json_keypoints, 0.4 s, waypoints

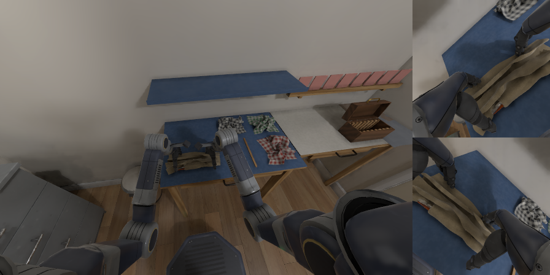R 490 -93 829, -24 5 -97, 96 14 -23, 96, tips 15 -12 123, 21 106 124, 4 106 125, -13 107 122, -28 104 102. L 505 77 829, -24 -5 -97, -96 14 24, 96, tips 15 12 123, 21 -105 125, 4 -106 125, -13 -107 122, -28 -104 102. Base. Head -9 49. Camera 109 -12 1443, 65 -10 -75, -15 -99 0
{"right": {"points": [519.0, -99.6, 945.8, 434.3, -101.8, 842.8, 545.9, -85.0, 816.0], "thumb": [15.0, -11.9, 122.9], "index": [21.1, 105.7, 124.2], "middle": [3.6, 105.9, 125.3], "ring": [-12.6, 106.5, 122.0], "little": [-27.7, 104.2, 102.2]}, "left": {"points": [534.2, 83.9, 945.6, 449.1, 85.3, 843.0, 560.7, 69.4, 815.7], "thumb": [14.7, 12.0, 122.9], "index": [20.7, -104.6, 124.6], "middle": [4.2, -106.2, 125.1], "ring": [-12.6, -106.9, 122.0], "little": [-28.1, -104.2, 102.3]}, "base": [0.0, 0.0, 0.000], "head": [-0.149, 0.850]}

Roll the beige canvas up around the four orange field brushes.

{"right": {"points": [562.6, -100.0, 943.4, 477.2, -102.2, 841.1, 588.7, -85.4, 813.5], "thumb": [15.1, -11.2, 123.3], "index": [21.1, 105.8, 124.3], "middle": [4.1, 109.6, 124.8], "ring": [-12.5, 106.7, 122.0], "little": [-27.6, 104.5, 102.5]}, "left": {"points": [583.9, 84.1, 942.9, 498.4, 85.4, 840.8, 609.3, 69.6, 812.9], "thumb": [14.8, 11.9, 123.2], "index": [20.7, -106.2, 124.3], "middle": [3.9, -108.4, 125.0], "ring": [-12.5, -106.9, 122.1], "little": [-27.9, -103.9, 102.0]}, "base": [0.1, 0.1, 0.000], "head": [-0.151, 0.850]}
